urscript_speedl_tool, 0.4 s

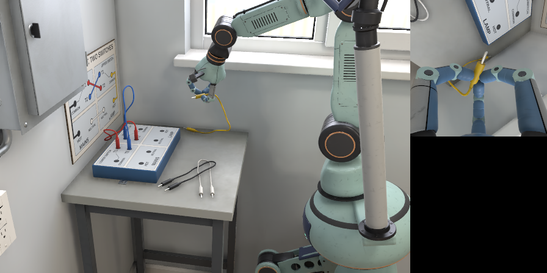R -7 470 1307, -28 90 35, -33 -43 84, 9, tips 0 -16 131, 8 5 131, -10 6 131. Base. Camera 1465, 1 43 90, 100 -1 0

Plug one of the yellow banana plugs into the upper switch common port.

speedl(in_tool([0.019, -0.038, -0.187, -0.19, 0.08, -0.59]), a=5)
rq_move(255)
set_thumb([0.000, 0.000, 0.000])
set_index([0.000, 0.000, 0.000])
set_middle([0.000, 0.002, 0.002])
set_base([0.000, 0.000, 0.000])
